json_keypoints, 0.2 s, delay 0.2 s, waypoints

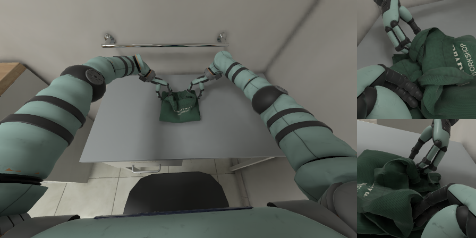R 567 -119 238, -50 10 -86, 35 93 -9, 31, tips 13 17 105, 18 61 105, 4 61 105. L 567 43 237, -50 -10 -86, -35 93 10, 30, tips 13 -18 104, 18 -61 106, 4 -61 105. Base. Head -3 52. Camera 140 -5 732, 50 -3 -86, -5 -100 1
{"right": {"points": [627.4, -131.3, 341.2, 558.4, -142.6, 240.4, 576.4, -95.4, 235.6], "thumb": [12.6, 17.5, 104.5], "index": [17.7, 60.9, 104.8], "middle": [3.7, 60.8, 105.0]}, "left": {"points": [626.8, 54.9, 341.0, 558.3, 66.6, 240.0, 575.9, 20.1, 235.0], "thumb": [12.9, -18.2, 104.1], "index": [17.5, -60.9, 105.6], "middle": [3.6, -60.7, 105.1]}, "base": [0.0, 0.0, 0.000], "head": [-0.052, 0.900]}

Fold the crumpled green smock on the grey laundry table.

{"right": {"points": [634.1, -134.5, 353.8, 564.2, -146.3, 253.6, 582.3, -98.5, 248.5], "thumb": [12.4, 17.3, 104.4], "index": [17.7, 61.1, 105.5], "middle": [3.9, 61.5, 105.1]}, "left": {"points": [633.8, 58.4, 353.8, 564.7, 70.1, 253.2, 582.4, 23.5, 248.1], "thumb": [13.1, -18.1, 104.1], "index": [17.6, -61.1, 105.6], "middle": [3.6, -60.6, 105.1]}, "base": [0.6, 0.0, 0.000]}
